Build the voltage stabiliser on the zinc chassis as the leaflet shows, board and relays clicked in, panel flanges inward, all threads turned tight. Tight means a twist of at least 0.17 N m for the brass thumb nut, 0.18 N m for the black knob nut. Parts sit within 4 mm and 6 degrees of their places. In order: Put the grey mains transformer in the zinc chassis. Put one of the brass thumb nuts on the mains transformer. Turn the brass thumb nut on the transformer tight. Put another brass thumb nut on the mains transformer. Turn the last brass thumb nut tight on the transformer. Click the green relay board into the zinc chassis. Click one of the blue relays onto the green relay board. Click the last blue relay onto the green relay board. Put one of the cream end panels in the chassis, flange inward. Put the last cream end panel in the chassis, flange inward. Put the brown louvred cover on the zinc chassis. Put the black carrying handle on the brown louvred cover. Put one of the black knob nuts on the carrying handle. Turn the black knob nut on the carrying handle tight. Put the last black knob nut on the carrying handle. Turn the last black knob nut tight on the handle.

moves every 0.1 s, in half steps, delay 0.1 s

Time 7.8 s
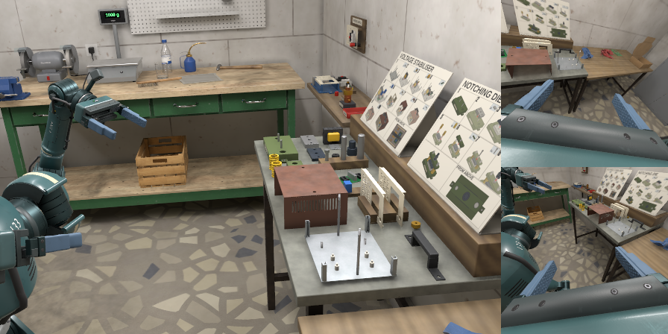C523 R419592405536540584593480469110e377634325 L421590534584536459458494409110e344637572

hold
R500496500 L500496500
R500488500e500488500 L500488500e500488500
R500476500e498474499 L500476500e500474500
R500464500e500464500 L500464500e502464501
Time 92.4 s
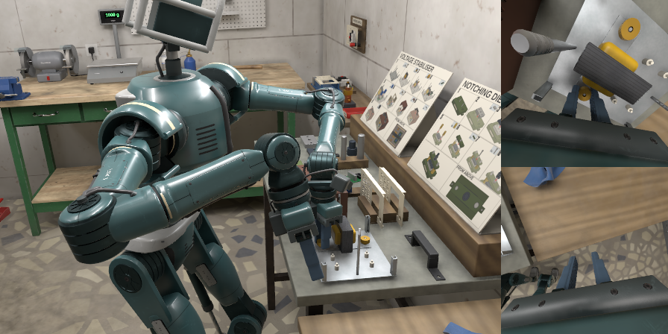C523 R523621420528594480499479402027e439587403 L538666511500600500539500408022e551595583

L499502502500616500500
L499502502502620501500
L499502502503618499500
L499502502503618499500
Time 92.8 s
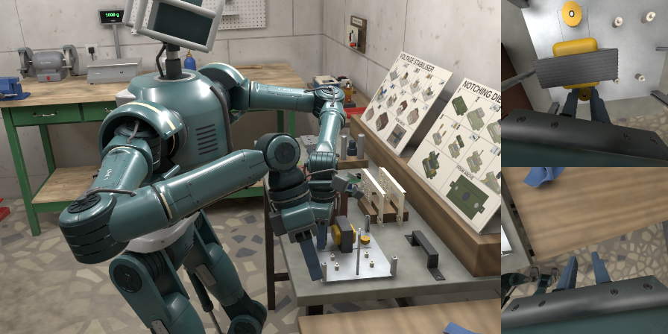C523 R523621419528594480499479402027e439587403 L538666511500600499463500407021e551593583

L499502502502620501500e501484494
L499502502502620501500
L501502503503618499500
L501502503503620499500
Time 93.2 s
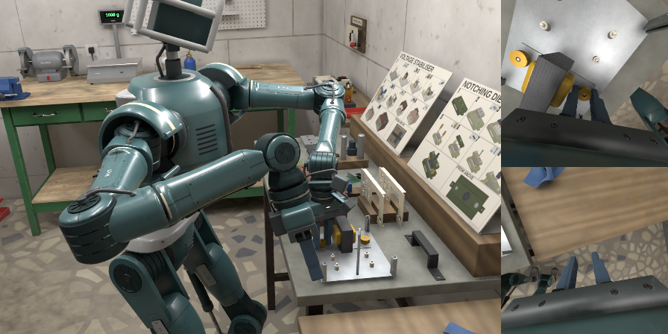C523 R522621419528594480499479402027e439587403 L538666510500600499405500470021e551590582

L501502503503620499500
L501502503503618499500
L501502503503620499500
L501502503503620499500
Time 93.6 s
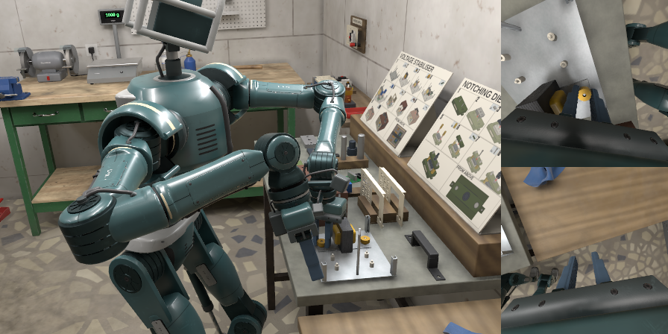C523 R522621419528594480499479402027e439587403 L538666510500600499416501555021e551589582

L501502503503618499500e500490496
L501502503502620501500
L501502503502620501500
L501502503503612499500
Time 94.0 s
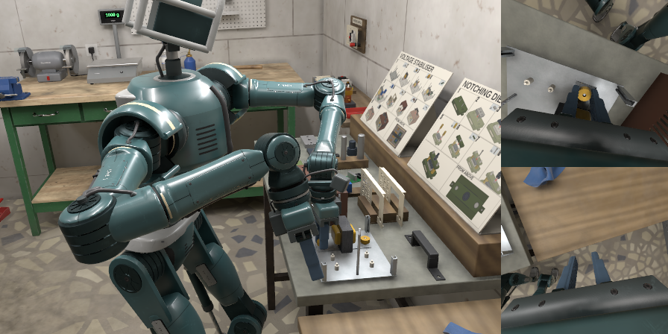C523 R523621420528594480499479402027e439587403 L538666511500600499491501600021e551587581

L501502503503584499500
L501502503501554498500
L501502503500526500500
hold
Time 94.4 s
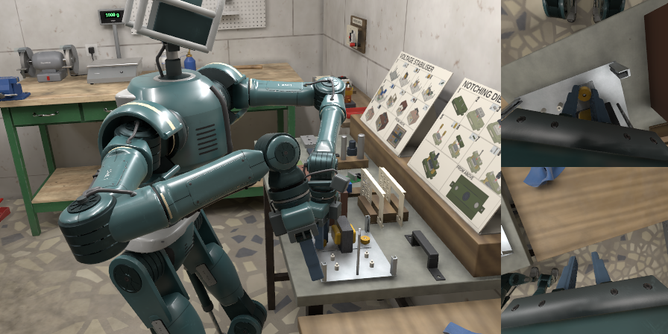C523 R523621419528594480500479402027e439587403 L538666511500600499552501586021e551587581

hold
L500500500500500500500
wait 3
L500500500500498500510
L500500500500500500507
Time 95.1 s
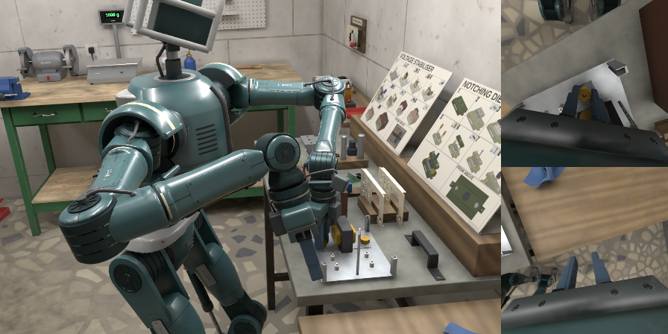C523 R523621420528594480499479402027e439587403 L538666511500600499555501583021e551587581

L500500500500500500500
hold
L500498500500496500500
L502484501500460500500
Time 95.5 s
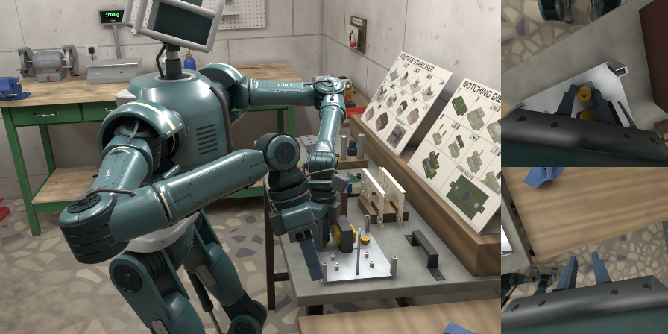C523 R523621420528594480499479402027e439587403 L538666511500600499555500584031e551587581

L502466501500414500500
L500472500500392500500
L500488500500392500500
L499500502500396500500
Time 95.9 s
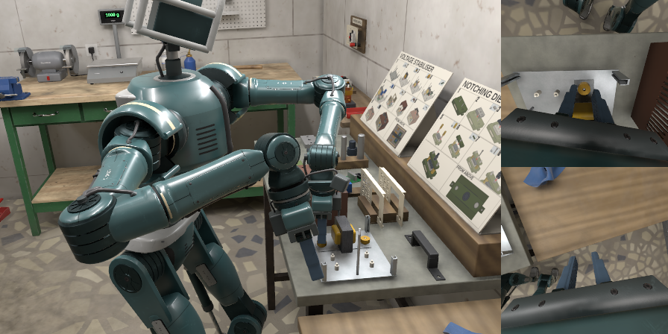C523 R523621420528594480499479402027e439587403 L538661511501600499506501600028e551585582

L500502500500398500500e501500503
L500500500500398500500
L500498500498396499500
L500500500498396499500
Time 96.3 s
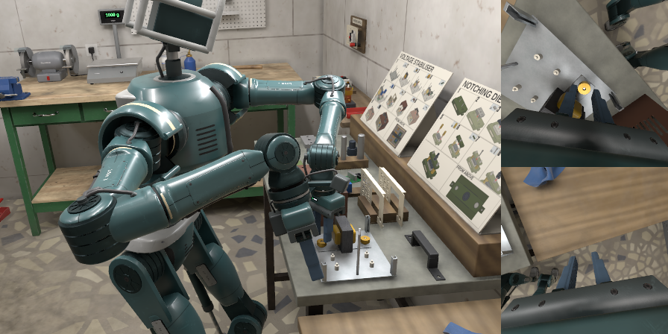C523 R522621420528594480500479402027e439587403 L538661511500600500434500575028e551585582

L500502500500398500500
L500500500500398500500
L500500500498396499500e500496500
L500500500498396499500
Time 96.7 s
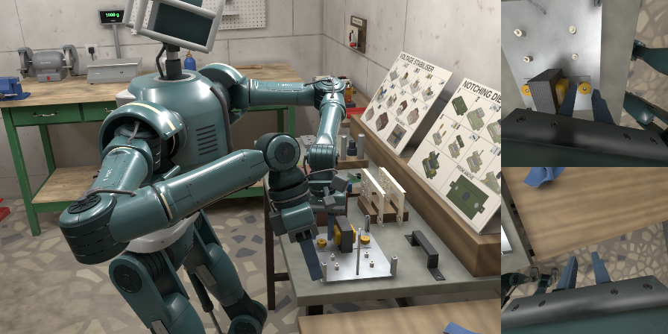C523 R523621420528594480499479402027e439587403 L538661511500600500402500518028e551587583

L500500500500398500500
L500500500500396500500
L500500500500396500500
L500508500498394499500
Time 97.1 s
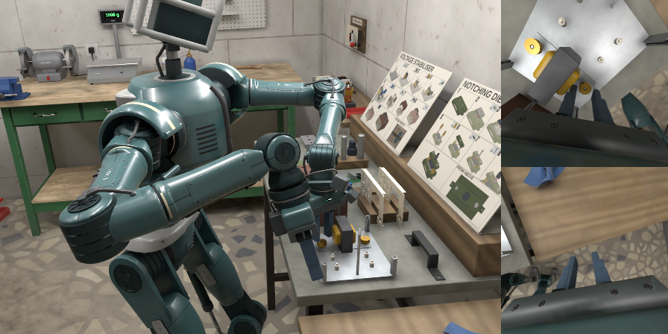C523 R523621420528594480499479402027e439587403 L538661511501600500423500436028e551587583

L500518500498388499500
L500520500498386499500
L500520500499386502500e498518499
L501514498500412500500e499510497
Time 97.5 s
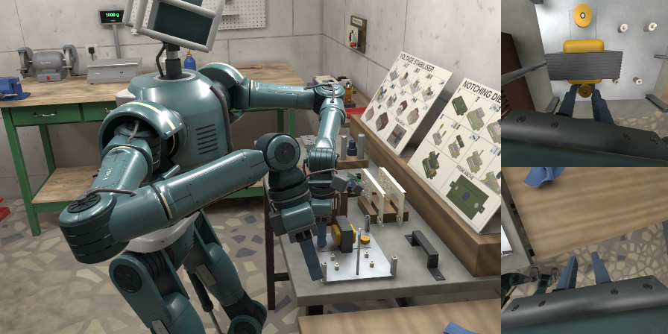C523 R523621420528594480500479402027e439587403 L538663511501600500483500401028e551591583

L500510500500444500488e499506497
L500504500500472500500
hold
hold
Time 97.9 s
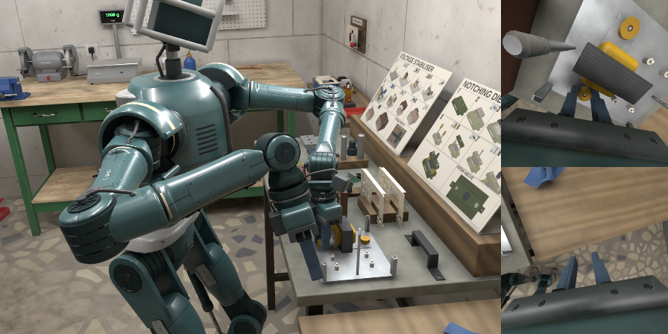C523 R523621419528594480499479402027e439587403 L538666511500600500540500408023e551593583

L499500502500504500500
L499500502500540500492
L499502502500586500500
L499502502502612501500
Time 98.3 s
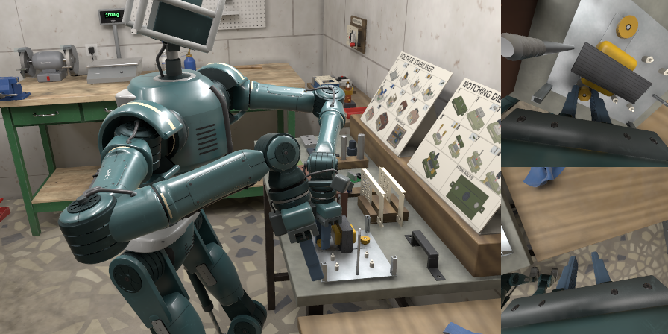C523 R523621419528594480499479402027e439587403 L538666511500600499530499405022e551593583

L499502502502620501500
L499502502503622499500
L501500503501620498504
L501502503500620500500
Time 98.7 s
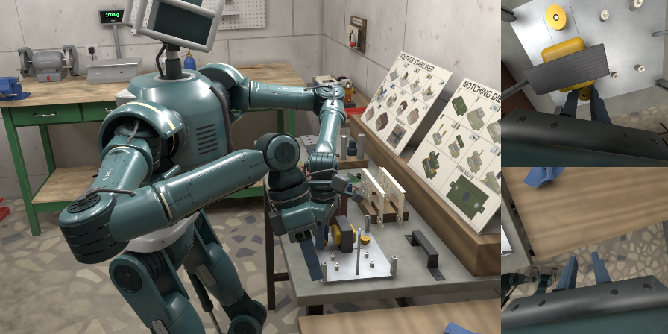C523 R523621419528594480499479402027e439587403 L538666511500600500457500410022e551591582

L501502503502618501500e501482494
L501502503503618499500
L501502503503620499500
L501502503503620499500
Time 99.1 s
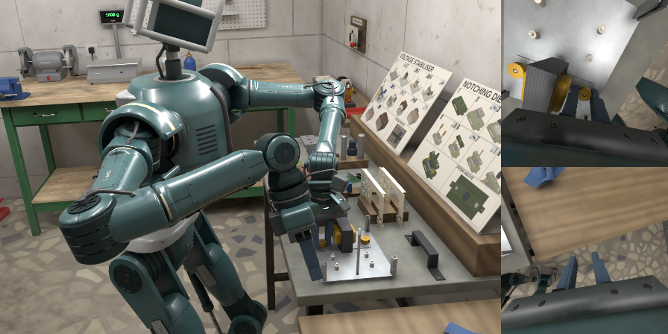C523 R522621419528594480499479402027e439587403 L538666511500600499401500487021e551588582

L501502503503620499500
L501502503503618499500
L501502503503618499500
L501502503502618501500
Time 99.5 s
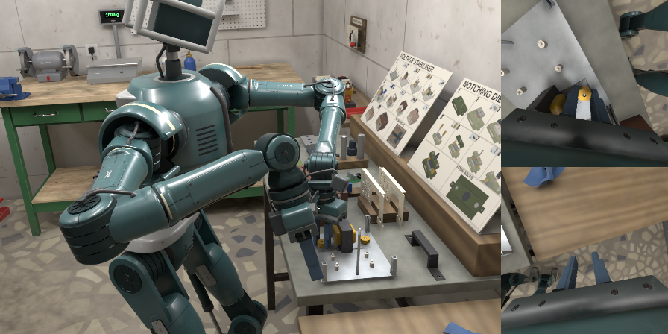C523 R522621419528594480499479402027e439587403 L538666511500600499428501569021e551587581

L501502503502620501500
L501502503502620501500e500486496
L501502503503618499500
L501502503501592498500
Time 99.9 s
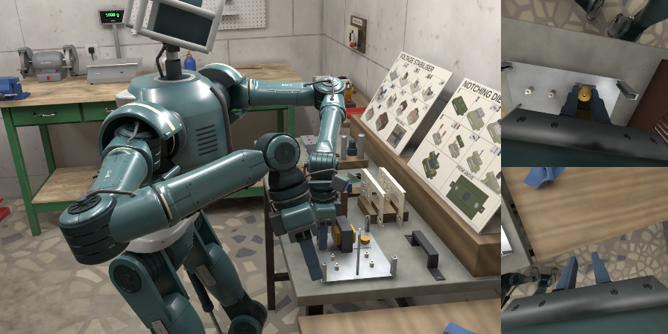C523 R522621419528594480499479402027e439587403 L538666511500600499497501600021e551586581

L501502503500558500510
L501502503502528501507
L500500500500510500500
hold
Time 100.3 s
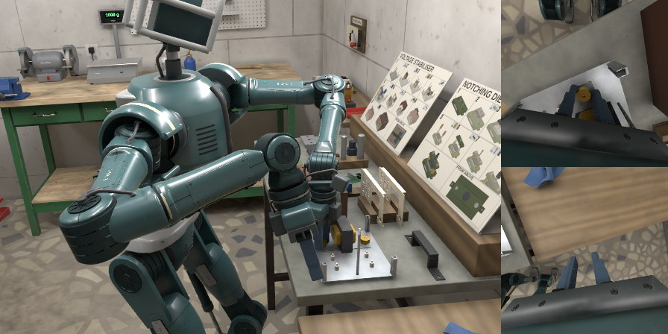C523 R523621420528594480500479402027e439587403 L538666511500600500554500584028e551585581

L500498500500496500500
L500484500500458500500
L500464500500414500500
L500468500500394500500
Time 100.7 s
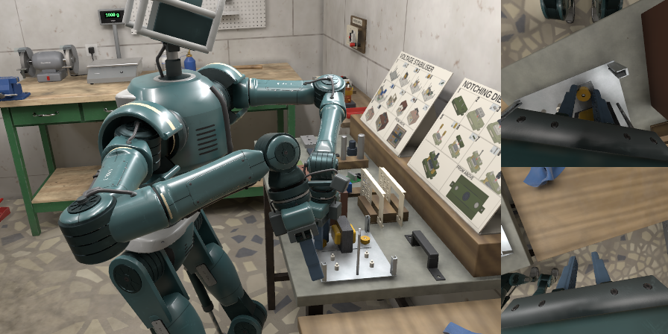C523 R523621420528594480500479402027e439587403 L538665511500600500544500590028e551585581

L500488500500394500500
L500500500500396500500
L500502500500396500500e500498500
L500500500500396500500
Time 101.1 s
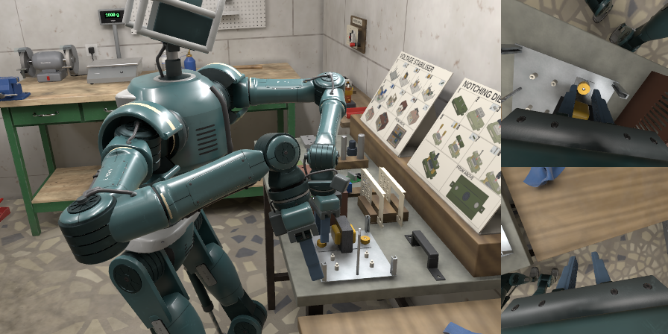C523 R523621420528594480499479402027e439587403 L538661511500600500468500595028e551584582

L500500500498396499500
L500500500498398499500
L500500500500398500500
L500500500500398500500
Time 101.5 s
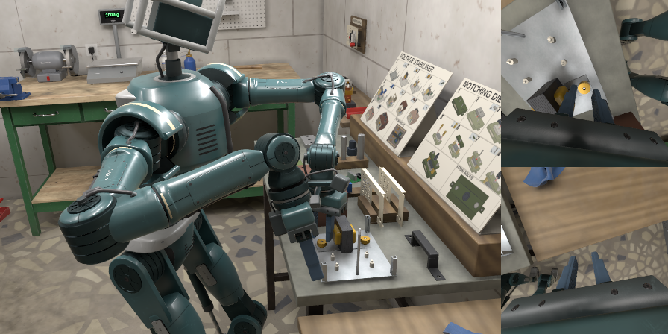C523 R523621420528594480499479402027e439587403 L538661511500600499411501545028e551584582

L501500498500396500500
L500500500500396500500e499498497
L500500500500398500500
L500500500498398499500
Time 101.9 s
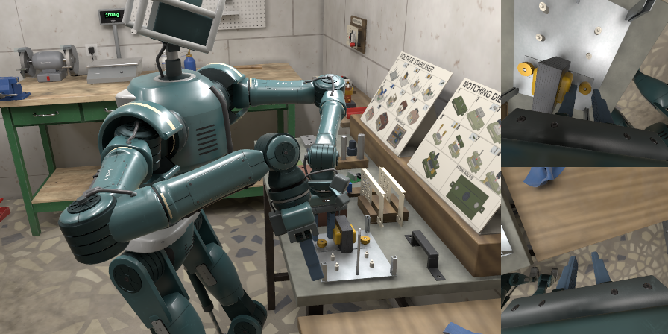C523 R523621420528594480500479402027e439587403 L538661511500600500405500470028e551584582

L500502500498396499500
L500508500500392500500
L500516500500388500500
L500520500500386500500e499514497
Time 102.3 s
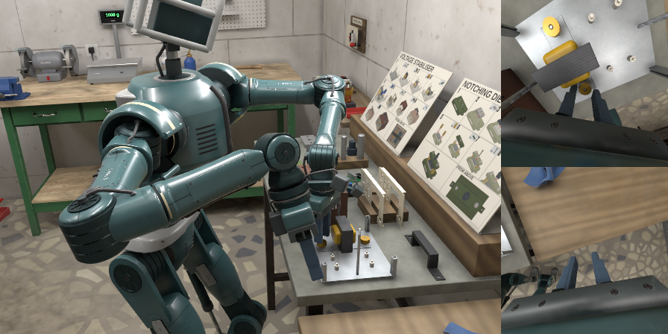C523 R523621420528594480499479402027e439587403 L538662511500600500453500412028e551586582

L500520500500388500500e500510500
L500516500500412500500e499510497
L500510500500444500488
L500504500500472500500
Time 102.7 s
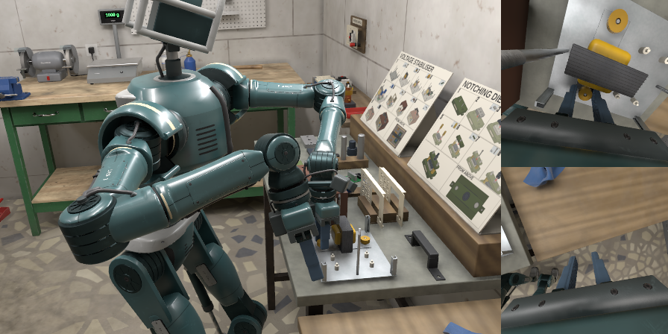C523 R522621420528594480499479402027e439587403 L538666511500600500523500403028e551589582

L500502500500490500500
hold
hold
L499500502500500500493
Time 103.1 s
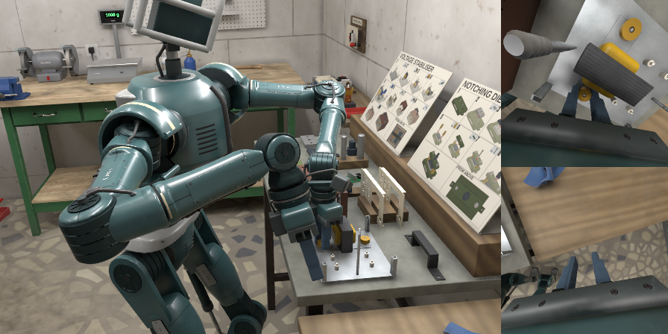C523 R523621419528594480499479402027e439587403 L538666511500600500541500409022e551589582

hold
hold
L499500502500550500500
L499500502500600500500
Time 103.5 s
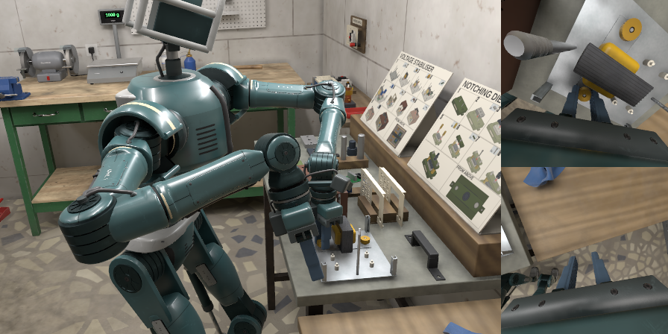C523 R523621419528594480499479402027e439587403 L538666511500600500537500407021e551589582

L499500502500618500500
L499500502500620500500
L499500502503620499500e501486498
L498500504503620499500
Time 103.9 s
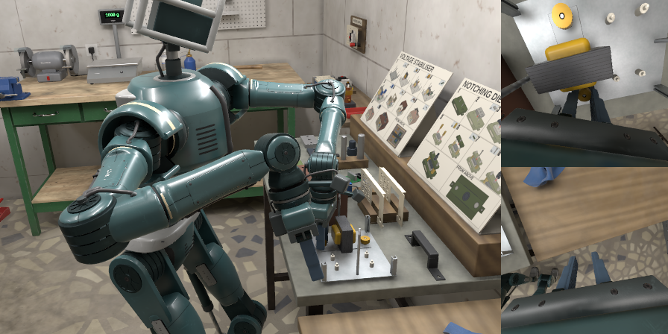C523 R523621419528594480499479402027e439587403 L538666510500600499464499407021e551588582

L498500504502622501500
L498500504502622501500
L500500504503620499500
L501500503503620499500e500488496
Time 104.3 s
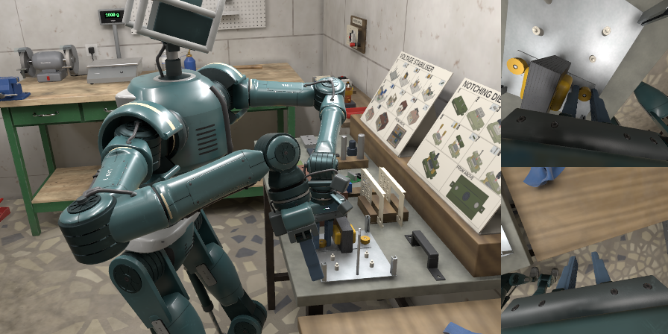C523 R523621419528594480499479402027e439587403 L538666510500600499405500469021e551587581

L501500503503622499500
L501500503503622499500
L501500503503620499500
L501500503500620500500
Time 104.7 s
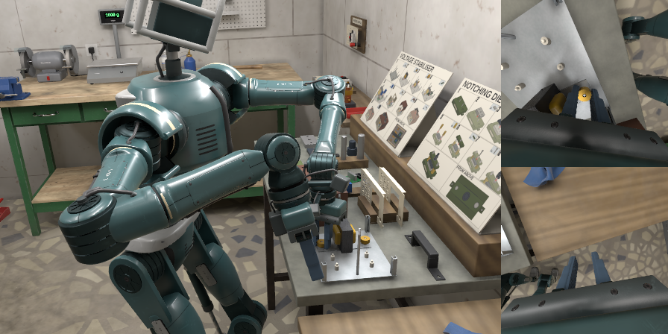C523 R523621419528594480499479402027e439587403 L538666510500600499416501555021e551585580

L501500503500622500500e501492498
L501500503503620499500
L501500503503620499500
L501500503502614501500
